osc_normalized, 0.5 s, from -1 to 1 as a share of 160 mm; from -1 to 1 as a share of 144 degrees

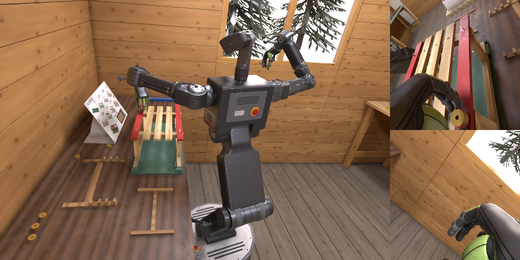R 359 -402 479, 0 0 -100, 98 -18 0, 34, tips 15 22 125, 24 71 126, 6 72 126, -10 40 66, -22 39 60. L 443 408 221, 0 -1 -100, 99 16 0, 32, tips 15 -23 125, 24 -69 125, 6 -71 125, -10 -41 60, -22 -41 53. Base. Camera -916 617 831, 80 -35 -48, -36 -93 7

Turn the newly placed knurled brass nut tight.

[0.000, 0.001, 0.000, 0.000, 0.000, 0.000, 0.28, 0.000, 0.000, 0.000, 0.000, 0.000, 0.000, 0.000, 0.000, 0.000, 0.000, 0.000, 0.000, 0.000, 0.000, 0.000, -0.015, 0.004, -0.005, -0.001, 0.000, 0.340, 0.35, -0.003, -0.007, 0.000, 0.000, 0.000, 0.000, 0.000, 0.007, 0.000, 0.001, 0.001, 0.016, 0.000, 0.002, 0.027, 0.000, 0.000, 0.000]
